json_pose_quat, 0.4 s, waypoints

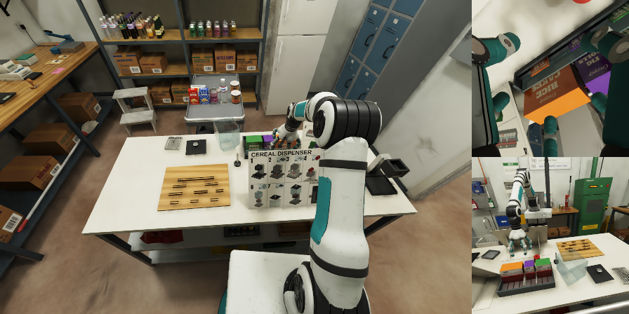R 726 -16 158, 21 3 -98, 97 13 21, 109, tips 0 -62 147, 59 -19 147, 37 51 146, -37 51 146, -59 -19 147. Base. Camera 21 192 854, 65 4 -76, 7 -100 0
{"arm": {"position": [0.726, -0.016, 0.158], "rotation": [0.071, 0.656, 0.747, 0.079], "gripper": 0.109, "thumb": [0.000, -0.062, 0.147], "index": [0.059, -0.019, 0.147], "middle": [0.037, 0.051, 0.146], "ring": [-0.037, 0.051, 0.146], "little": [-0.059, -0.019, 0.147]}, "base": [0.000, 0.000, 0.000]}

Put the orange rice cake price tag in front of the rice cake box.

{"arm": {"position": [0.727, 0.034, 0.194], "rotation": [0.051, 0.658, 0.749, 0.057], "middle": [0.037, 0.051, 0.147], "ring": [-0.037, 0.050, 0.146], "little": [-0.059, -0.020, 0.147]}}
